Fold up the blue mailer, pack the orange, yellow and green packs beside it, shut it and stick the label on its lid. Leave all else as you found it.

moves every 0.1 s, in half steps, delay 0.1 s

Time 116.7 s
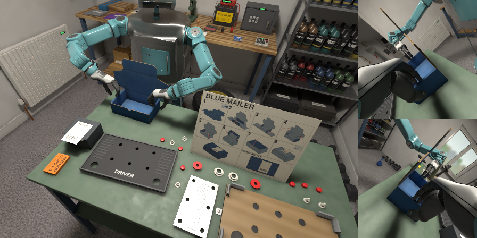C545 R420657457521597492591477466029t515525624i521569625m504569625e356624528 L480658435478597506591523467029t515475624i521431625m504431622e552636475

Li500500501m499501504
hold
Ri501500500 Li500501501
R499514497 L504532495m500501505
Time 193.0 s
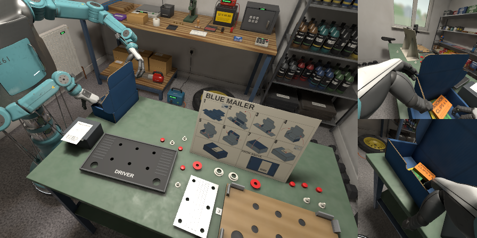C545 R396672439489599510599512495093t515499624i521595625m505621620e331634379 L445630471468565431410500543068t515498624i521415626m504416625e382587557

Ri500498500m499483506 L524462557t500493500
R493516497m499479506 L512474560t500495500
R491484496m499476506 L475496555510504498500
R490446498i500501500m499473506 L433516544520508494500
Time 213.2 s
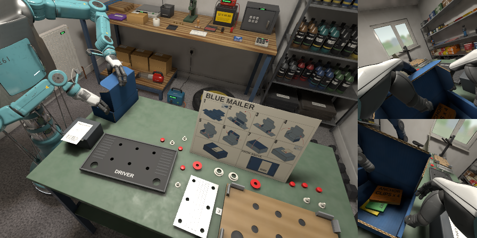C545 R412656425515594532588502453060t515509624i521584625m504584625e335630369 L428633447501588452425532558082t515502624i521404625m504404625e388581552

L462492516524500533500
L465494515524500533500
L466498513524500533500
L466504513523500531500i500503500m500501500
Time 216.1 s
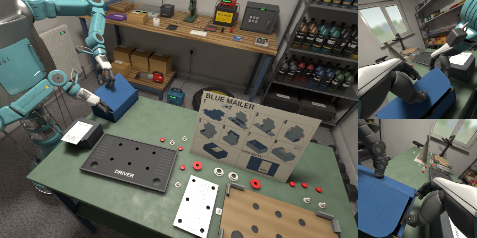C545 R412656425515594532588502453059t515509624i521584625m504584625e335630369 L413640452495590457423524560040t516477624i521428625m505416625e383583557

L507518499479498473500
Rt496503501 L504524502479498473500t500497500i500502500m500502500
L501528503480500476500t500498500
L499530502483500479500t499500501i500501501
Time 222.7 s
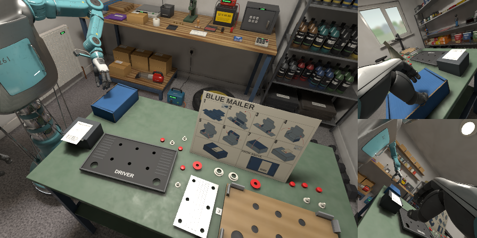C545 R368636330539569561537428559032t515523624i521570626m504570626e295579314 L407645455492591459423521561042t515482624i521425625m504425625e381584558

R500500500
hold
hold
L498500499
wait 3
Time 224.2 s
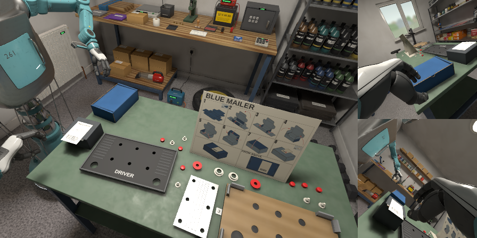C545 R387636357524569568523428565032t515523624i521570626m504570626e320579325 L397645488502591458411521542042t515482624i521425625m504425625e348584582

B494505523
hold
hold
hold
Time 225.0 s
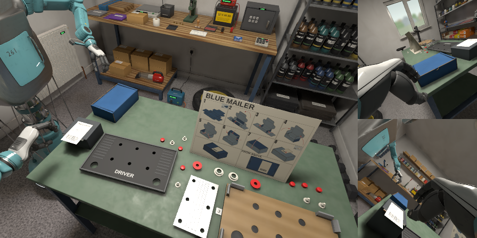C545 R389636362521569569520428566032t515523624i521570626m504570626e324579327 L394645493503591458410521538042t515482624i521425625m504425625e342584586

R500540500513500495500
R502580501526498492500
R504594506528498493500
R505586513520500494500
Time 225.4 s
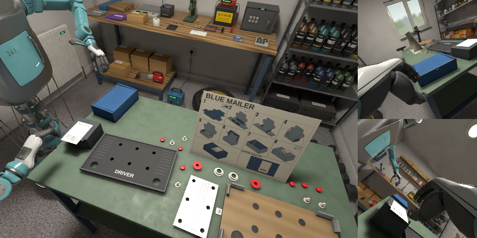C545 R390648363523558578517419556032t515523624i521570626m504570626e334593335 L394645493503591458410521538042t515482624i521425625m504425625e342584586

R504566524513500495500
R507544532
R510524535
R511512534
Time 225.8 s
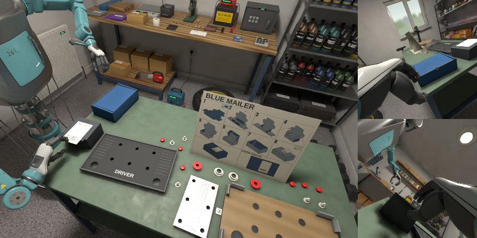C545 R391658369524553581515415550032t515523624i521570626m504570626e339605344 L394645493503591458410521538042t515482624i521425625m504425625e342584586

R510504531
R510502531
R507500523
hold
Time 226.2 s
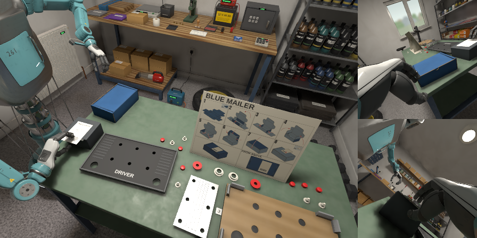C545 R393659375524553581515415551032t515523624i521570626m504570626e339604343 L394645493503591458410521538042t515482624i521425625m504425625e342584586

hold
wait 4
R501500498
hold
R500500500
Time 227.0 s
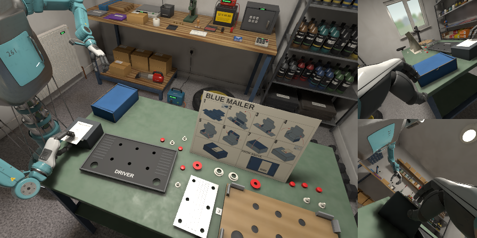C545 R393659375524553581515415551032t515523624i521570626m504570626e339604343 L394645493503591458410521538042t515482624i521425625m504425625e342584586

hold
Rt500504500i500495500m500495500
Rt500505500i500494500m500494500
Rt500505500i500494500m500494500
Rt500505500i500493500m500494500
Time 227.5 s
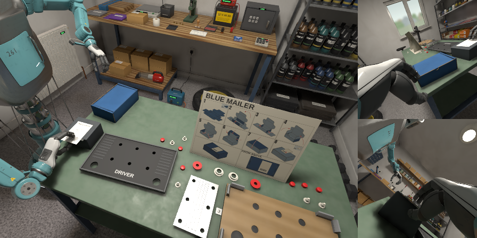C545 R393659375524553581515415551024t515527624i521566626m504565626e339604343 L394645493503591458410521538042t515482624i521425625m504425625e342584586

Rt500504500i500494500m500494500
Rt500504500i500493500m500494500
Rt500504500i500493499m500494499
Rt500504500i500497499m500499499
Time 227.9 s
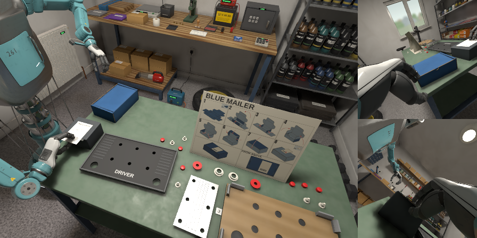C545 R393659375524553581515415551012t516532624i521559626m504559626e339604343 L394645493503591458410521538042t515482624i521425625m504425625e342584586

Rt500505500i500499499
Rt500505500
Rt499505500
Rt499505500
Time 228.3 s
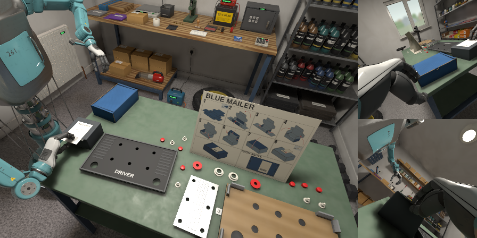C545 R393659375524553581515415551006t516537625i521559626m504559625e339604343 L394645493503591458410521538042t515482624i521425625m504425625e342584586

Rt500505500i500499500
Rt500501500i500498500
Rt501505498i500496499m500498499
Rt501505497i500494498
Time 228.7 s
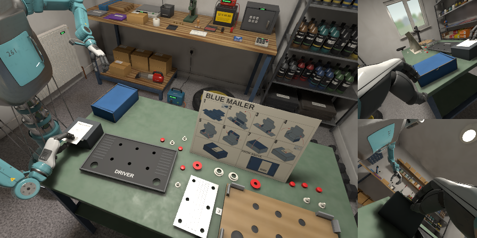C545 R393659375524553581515415551004t515540625i521559626m504559625e339604343 L394645493503591458410521538042t515482624i521425625m504425625e342584586

Rt501507497i500493498m500496499
hold
Rt500505499m500496499
Rt500506499i499493498
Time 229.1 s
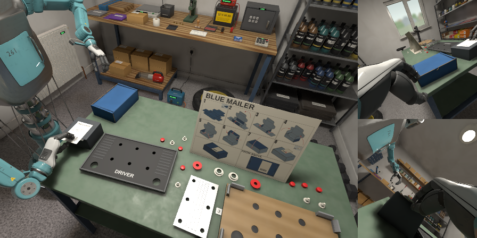C545 R393658375524553581515415550001t515542623i521557626m504558625e339604343 L394645493503591458410521538042t515482624i521425625m504425625e342584586

Rt501507498m500496499
Rt501509497i499492497m500495498
hold
hold
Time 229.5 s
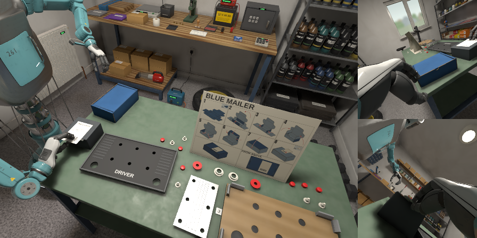C545 R393658375524552582515415550000t515543624i521557626m504558625e339604343 L394645493503591458410521538042t515482624i521425625m504425625e342584586

R500500500t501507497
R500492500
R500480500
R498466499
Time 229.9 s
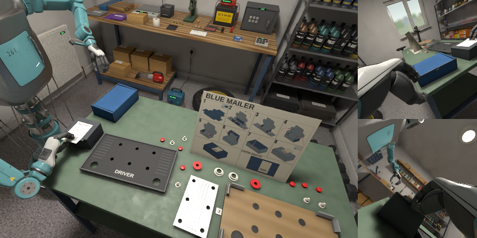C545 R393657376524553581515415551000t515544623i521556625m504557625e338601341 L394645493503591458410521538042t515482624i521425625m504425625e342584586

R498450495e484450468
R496426485
R494410475
R488410459
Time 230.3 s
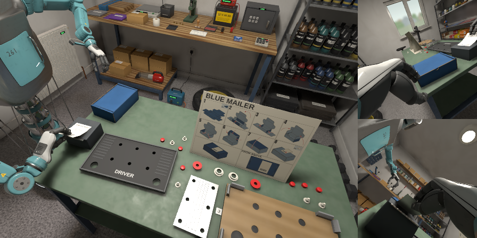C545 R393645374524553581515415551000t515544623i521555625m504556624e332589333 L394645493503591458410521538042t515482624i521425625m504425625e342584586

R483424450
R486450458
R490472473
R497488488
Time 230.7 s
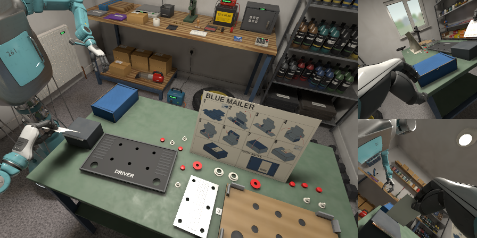C545 R390631365524553581515415551000t515544623i521555625m504556624e326583329 L394645493503591458410521538042t515482624i521425625m504425625e342584586

Rt500505499
hold
hold
R509502528500516500500 L519502487503516497500t500496500i500503500m500504500
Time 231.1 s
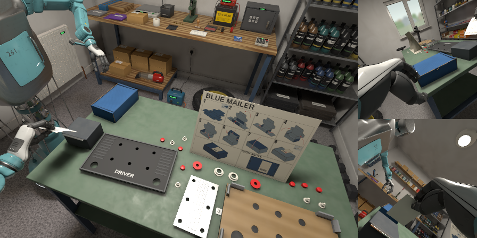C545 R390630364524553581515415551000t515544623i521555625m504556624e326583329 L394645493503591458410521538042t515482624i521425625m504425625e342584586

R518502557501532498500 L539504472508530493500t500495500i500504500m500505500
R521502569501540498500 L549504465510536492500t500495500i500504500
R521504569500542500500 L549504465510538492500t500496500i500504500m500505500
R521502569500542500500 L547504464509538491500t500496500i500504500m500505500
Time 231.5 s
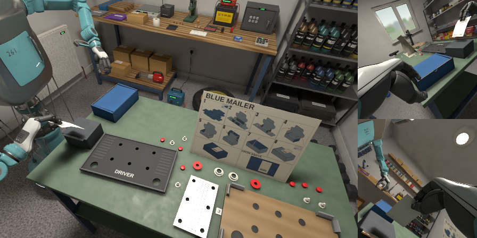C545 R394630375542552574525415546000t515544624i521555625m504556624e317581326 L402646488499593463421522557033t515477624i521429625m504430625e355579579

R520502571501540498500 L547504464509538491500t500496500i500504500m500505500
R520502571501540498500 L547504464510538492500t500496500i500504500m500505500
R520504571500540500500e509512504 L554500470511536490500t500496500i500504500m500505500e580392374
R521504569500540500500e511506501 L552500473511534490500t500496500i500504500m500505500e552442396
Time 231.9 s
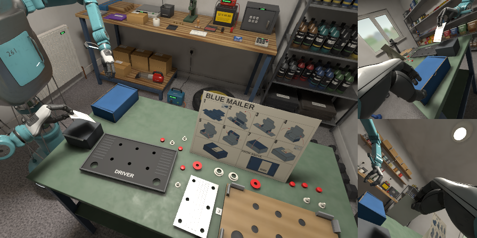C545 R399630389562551559537414536000t515544624i521555625m504556624e315582326 L412646480496595470442522578023t515473624i521434625m504436625e373558557

R520502571500538500500e530530512 L542506471510536492500t500495500i500504500m500505500e536484417
R519504573501538498500 L543506469510536492500t500496500i500504500m500505500e532506425
R522504572501540498500 L544508467510536492500t500495500i500504500m500505500e526512428
R526504569498542499500 L546504466510536492500t500495500i500504500m500505500e523522431
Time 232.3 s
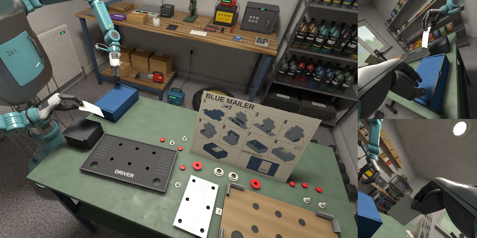C545 R404631404576551540545414523000t515544624i521555625m504556624e324591330 L422647474496598479466518592013t516468624i521438625m504442625e380557540

R525506571497540501500 L546504466510536492500t499495500i500505500m500505500e520534432
R524506573498540499500 L546506466510536492500t499495500i500505500m500505500e518548431
R525504571500540500500 L546506466509536491500t500495500i500505500m500504500e512556431
R525502571500540500500 L539504474507530490500t500495500i500505500e508552440
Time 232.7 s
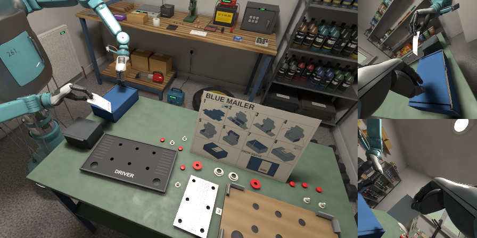C545 R410632418585550516550414510000t515544624i521555625m504556624e339606344 L432648468497599488493512599001t515462625i521444625m504448625e384566526

R525504571500540500500 L528502482505522494500t500495500i500505500e500544452
R524504573498540499500 L515500491503510497500t500493498i500504499m500502499
R526502573498540499500 Lt502484494i499510496m500505498
R526500573501540498500 L502500501t502482493i499512495m500506497
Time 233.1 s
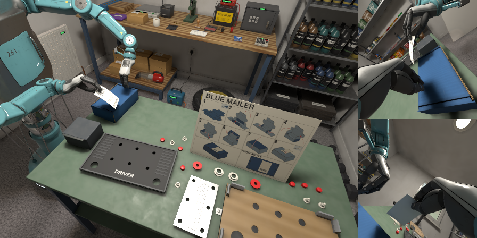C545 R415633432586551490550414495000t515544624i521555625m504556624e350620370 L437649464499600491507509599000t515458625i521448626m504450625e385572519

R526500573501540498500e514542643 Lt501490496i500507497m500503498
R522500563500534500500e496536628 Lt501499499i501502499m501500500
R515502549500526500500e486524602
R509500528501514498500e490512559
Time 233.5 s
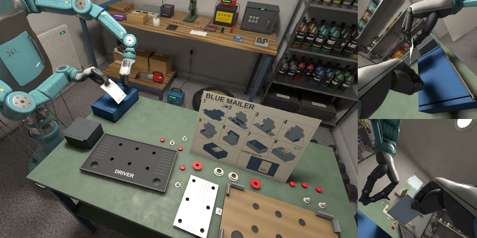C545 R420633445580550468547414482000t515544624i521555625m504556624e350627397 L437649465499600491507509599000t515457624i522448625m504451625e385572519

Lm500501500
Lt500497499
R501500498
R500502500
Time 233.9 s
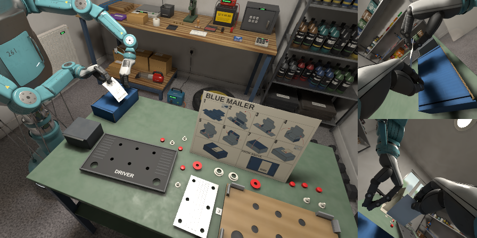C545 R420633448579550465545413480000t515544624i521555625m504556624e350628399 L437649464499600491507509599000t515458624i522448625m505451625e385572519

R500516500
R499534502
R490540508
R476540513
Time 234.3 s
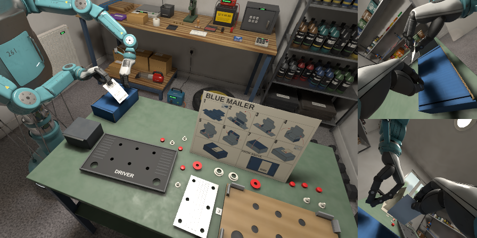C545 R420637448579550465545413480000t515544624i521555625m504556624e348630401 L437649464499600491507509599000t515458624i522448625m505451625e385572519

R469540514e466524517
R472542513e465524519
R475544511
R480544511
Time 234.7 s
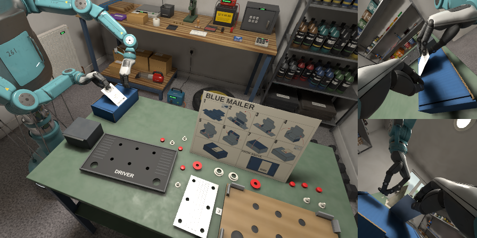C545 R414646451579549465545413480000t515544624i521555625m504556624e341634404 L437649464499600491507509599000t515458624i522448625m505451625e385572519

R486538507
R489530504
R495518502
hold
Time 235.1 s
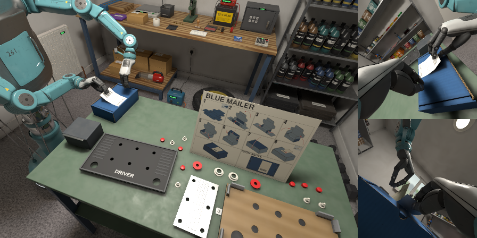C545 R411654452580549465545413480000t515544624i521555625m504556624e339635406 L437649464499600491507509599000t515458624i522448625m505451625e385572519

hold
hold
R500498500t500503499i500497499m500498499 L485508460e498506490
R500496500t500501500i500499500m500499500 L471514420t500496499e499516478
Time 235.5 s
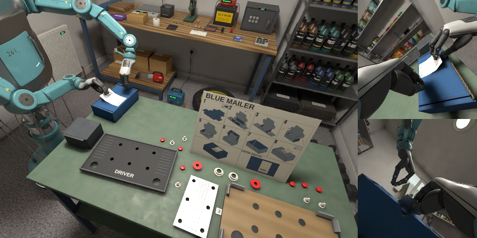C545 R411654452579550465545413480000t515544624i521555625m504556624e339635406 L437649464499600491507509599000t515458624i522448625m505451625e385573518

R501494498t500499500i500501500m500501500 L461516403e499520469
Rt500498500i500502500m500502500 L467516410e494520464
R500498500t500497500i500503500m500503500 L478522442i499503499e495528473
Rt500497500i500503500m500503500 L493528477e492532488
